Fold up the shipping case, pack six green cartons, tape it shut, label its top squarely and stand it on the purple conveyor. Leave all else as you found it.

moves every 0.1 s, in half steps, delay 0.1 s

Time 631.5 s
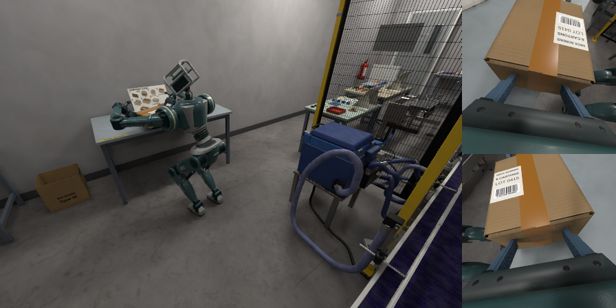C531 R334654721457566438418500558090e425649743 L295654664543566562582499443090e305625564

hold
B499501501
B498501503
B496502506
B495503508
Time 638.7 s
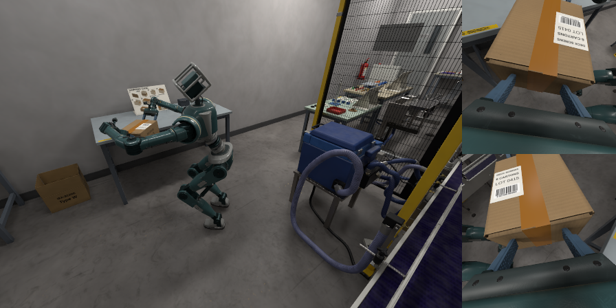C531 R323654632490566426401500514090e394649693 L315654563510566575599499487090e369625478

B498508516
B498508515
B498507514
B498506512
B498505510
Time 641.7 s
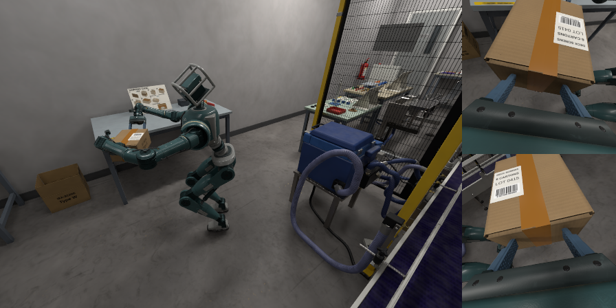C531 R320654586507566425400501491090e375649661 L327654517494566575600499509090e399625446

B498505510
B498506512
B498507514
B498508516
B497508516
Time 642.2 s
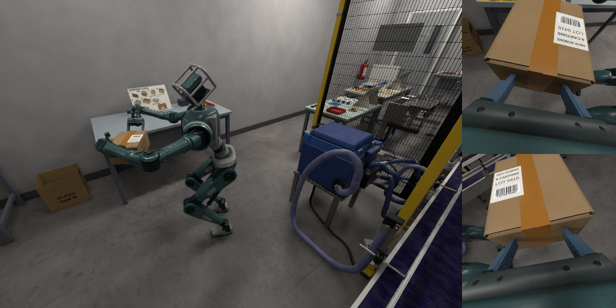C531 R320654576511566426401500486090e372649653 L331654507490566575599499514090e407625440

B497509517
B498509517
B498508516
B498507514
B498506513
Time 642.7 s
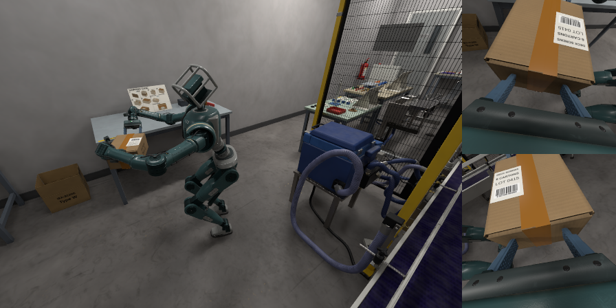C531 R321654564515566426402501481090e369649645 L336654496486566574598499520090e414625434

B498506512
B498505509
B499503506
B500501504
B500501502
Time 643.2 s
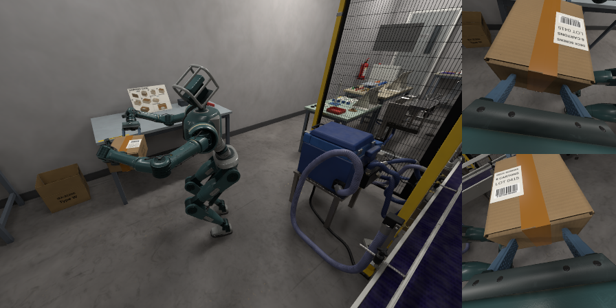C531 R323654557517566427403500477090e367649639 L340654490483566573597499523090e421625430

B499501502
B499502504
B499504507
B499505510
B498506512
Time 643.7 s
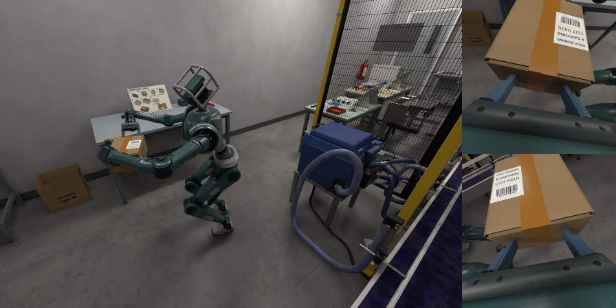C531 R323654554519566427403500476090e366649637 L341654487482566573597499525090e423625429

B498507514
B498508515
B497508516
B497508516
B497508517
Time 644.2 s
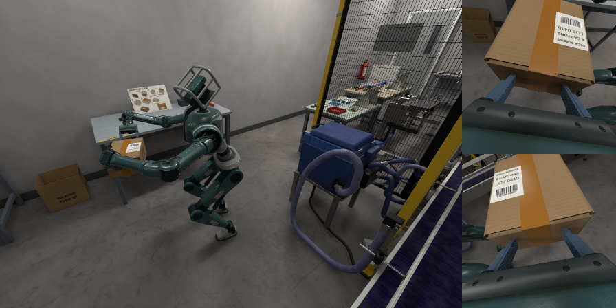C531 R326654541523566428405500470090e364649627 L348654476477566572595499531090e434625422

B498508516
B498508515
B498507514
B498506512
B498505510
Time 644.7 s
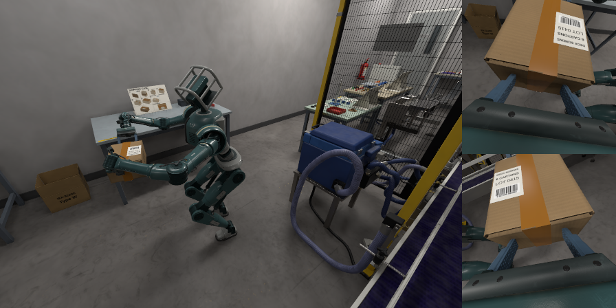C531 R329654531527566430406500465090e362649619 L355654467474566570593499536090e442625418

B499503507
B499502505
hold
B500501501
B500502503
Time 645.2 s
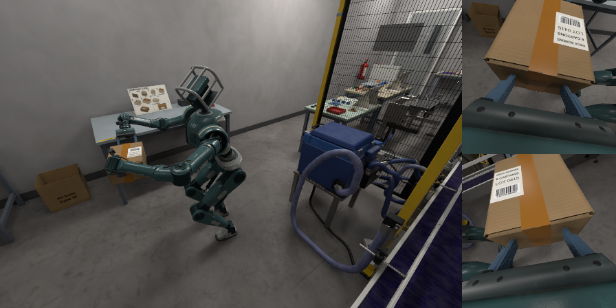C531 R331654527528566430407500463090e362649615 L357654463472566570593499537090e447625416

B499503506
B499505509
B498506512
B498507514
B498507515
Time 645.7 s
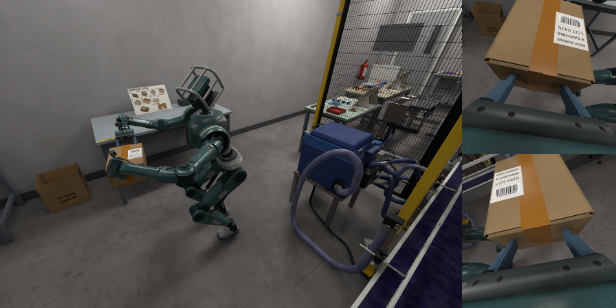C531 R333654521530566431408501460090e361649611 L361654458470566569591499540090e451625414

B498508515
B497508516
B497508517
B497508516
B498508515
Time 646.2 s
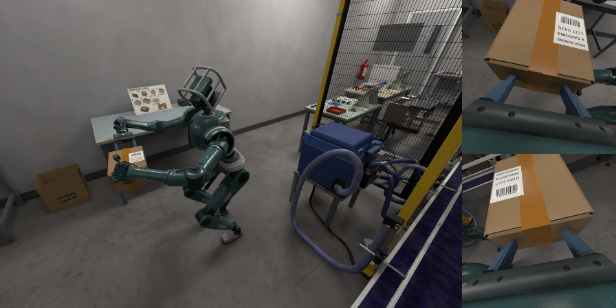C531 R338654509535566433411500454090e360649599 L371654448465566567589499546090e464625410

B498507514
B498506513
B498505511
B499504508
B499503505
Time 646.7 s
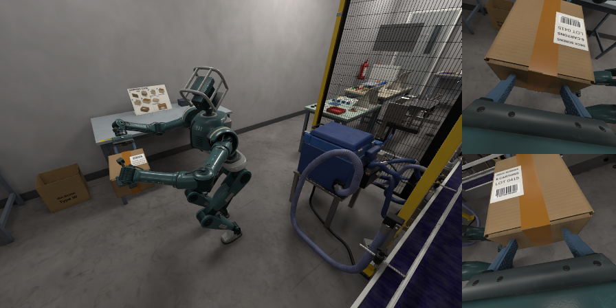C531 R342654501538566435413500450090e360649593 L377654441463566565587499550090e472625407

B500502503
B500501502
B499502505
B498504509
B498507513
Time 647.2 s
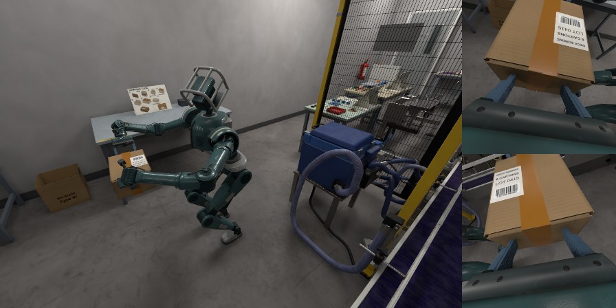C531 R343654498539566436414500449090e360649590 L379654439462566565586499552090e475625407

B498508514
B498507514
B498505511
B499504508
hold
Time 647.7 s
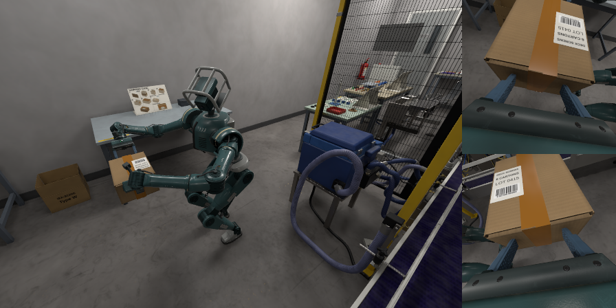C531 R348654489542566437417500445090e361649582 L387654432459566563583499556090e484625404

hold
hold
hold
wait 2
B500501501
B501502504
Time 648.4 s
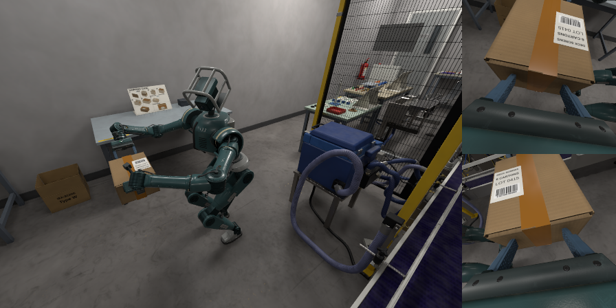C531 R348654489542566438417500445090e361649581 L387654432458566563583499556090e485625404

B502503507
B502503509
B502504511
B503505513
B504506515
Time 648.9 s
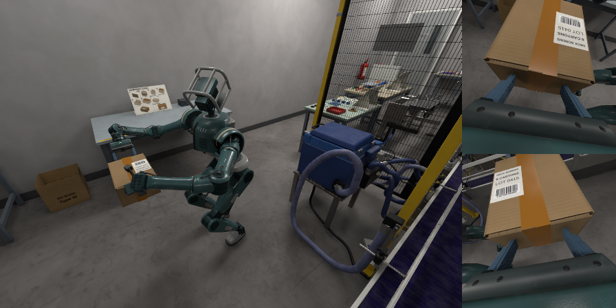C531 R350654484544566439418500442090e360649576 L390654428457566561581499558090e488625403

B504507516
B504507517
B503507517
B503507516
B503506515
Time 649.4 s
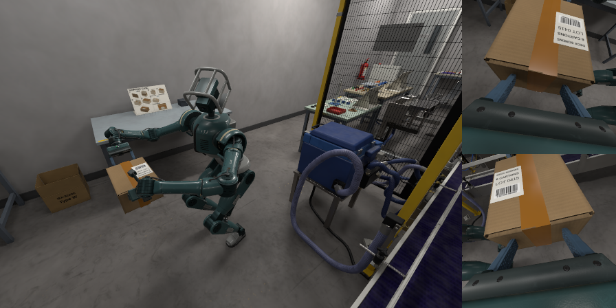C531 R354654470548566442422501437090e358649563 L398654417453566558577499563090e499625399

B504505514
B503505512
B502505510
B502503508
B501502505
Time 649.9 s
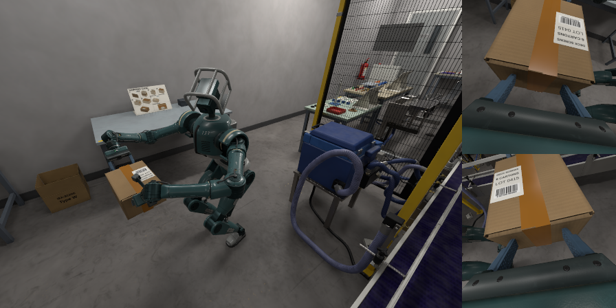C531 R358654462550566444425500433090e357649555 L404654411450566556574499567090e505625397

B501501503
hold
B501501503
B501502506
B502504509
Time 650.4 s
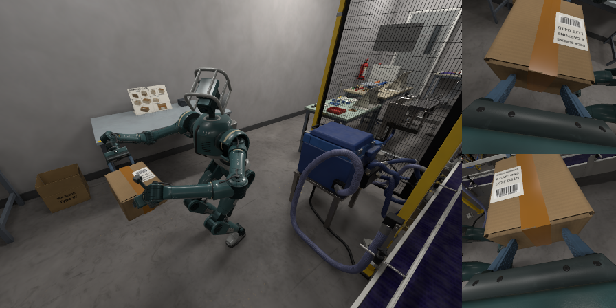C531 R358654460551566445426500433090e357649553 L405654409449566556574499568090e506625397

B502505511
B503505512
B503506514
B504506516
B504507516
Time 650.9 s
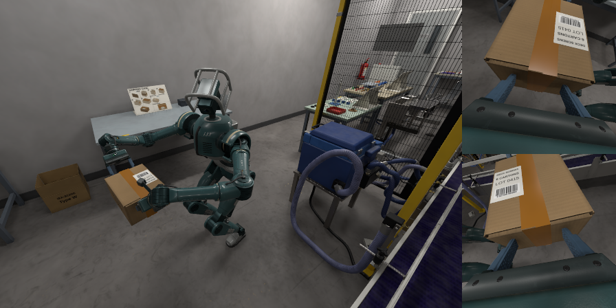C531 R362654451554566447429500429090e356649543 L412654403447566553570499571090e514625395

B504507516
B503507516
B503506516
B503506515
B503505513
